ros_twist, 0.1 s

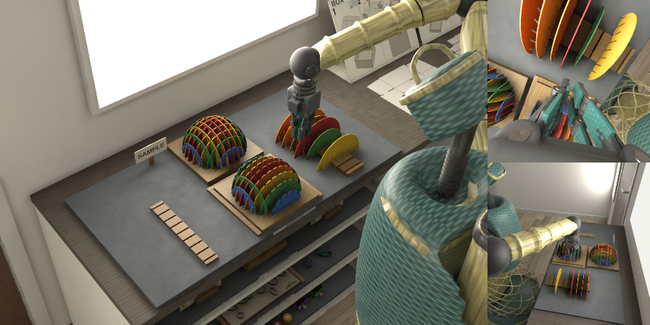R 580 -67 909, -1 0 -100, -98 -21 1, 9. Base. Camera -450 907 2063, 59 -44 -67, -60 -80 0

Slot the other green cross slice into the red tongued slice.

twist: {linear: {x: 0.025, y: -0.233, z: -0.034}, angular: {x: 0.00, y: -0.09, z: -0.26}}
gripper: {position: 0.010}
cmd_vel: {linear: {x: 0.000, y: 0.000}, angular: {z: 0.00}}
